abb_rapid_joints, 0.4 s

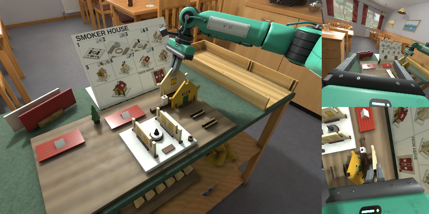R joints 75 57 -69 75 -83 85 -60, 679 -424 129, 9 33 -94, 97 -24 1, 8. L joints 21 72 -17 143 32 -30 -127, 513 218 318, 82 -57 -7, -57 -82 8, 110. Torso joints 579. Base. Camera 254 121 525, 51 -57 -64, -75 -66 -1
T_ROB_R: MoveAbsJ [74.5,57.0,-68.7,75.2,-83.5,85.2,-59.7], vmax, fine, tool0;
T_ROB_R: g_MoveTo 7.6;
T_ROB_L: MoveAbsJ [20.9,72.1,-17.5,143.0,32.5,-30.1,-127.3], vmax, fine, tool0;
T_ROB_L: g_MoveTo 110.0;
Set_torso [578.5];
Set_base [0.0,0.0,0.0];

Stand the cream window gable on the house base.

T_ROB_R: MoveAbsJ [78.8,56.5,-68.7,84.5,-82.8,87.7,-48.7], vmax, fine, tool0;
T_ROB_R: g_MoveTo 0.0;
T_ROB_L: MoveAbsJ [20.5,72.0,-17.4,142.9,32.1,-29.9,-127.3], vmax, fine, tool0;
Set_torso [580.4];
